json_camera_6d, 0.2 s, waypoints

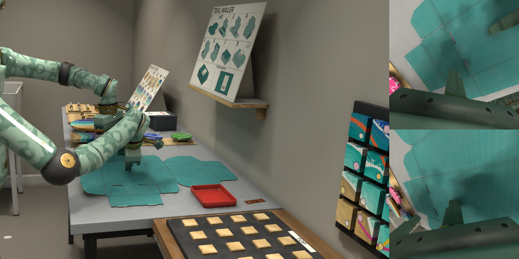R -221 124 1390, -21 69 69, 22 72 -65, 0. L -295 55 1484, 4 95 31, -45 29 -84, 0. Base. Camera 468, 7 -97 -23
{"right": {"position": [-0.221, 0.124, 1.390], "rotation": [0.952, -0.018, 0.306, 0.223, 0.725, -0.652], "gripper": 0.000}, "left": {"position": [-0.295, 0.055, 1.484], "rotation": [0.891, 0.110, -0.441, -0.453, 0.290, -0.843], "gripper": 0.000}, "base": [0.000, 0.000, 0.000]}

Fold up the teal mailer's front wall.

{"right": {"position": [-0.222, 0.132, 1.391], "rotation": [0.951, -0.013, 0.309, 0.223, 0.718, -0.659], "gripper": 0.000}, "left": {"position": [-0.335, 0.061, 1.441], "rotation": [0.730, 0.165, -0.663, -0.680, 0.266, -0.683], "gripper": 0.000}, "base": [0.000, 0.000, 0.000]}
